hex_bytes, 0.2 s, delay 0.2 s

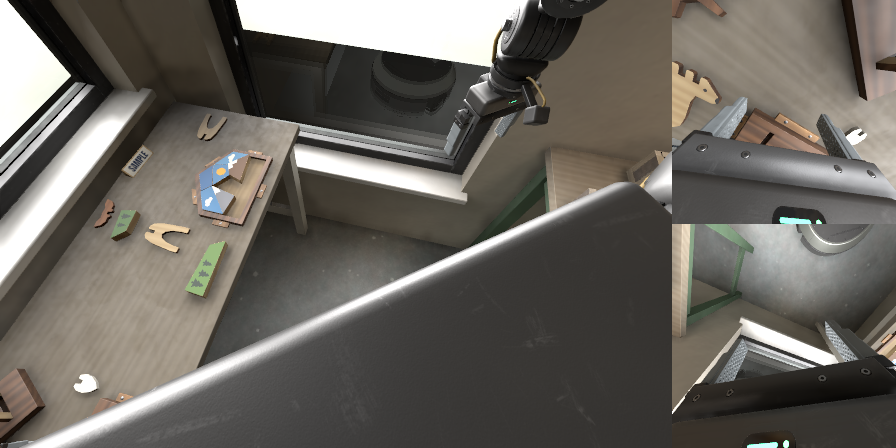R 274 451 428, 0 100 0, -92 0 -40, 110. L -580 721 -151, 0 100 0, -14 0 99, 98. Base. Camera 778, 0 88 47, 100 0 0

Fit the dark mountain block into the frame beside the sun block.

800800800800800800000AB67148017FC7FB6981B3800800800
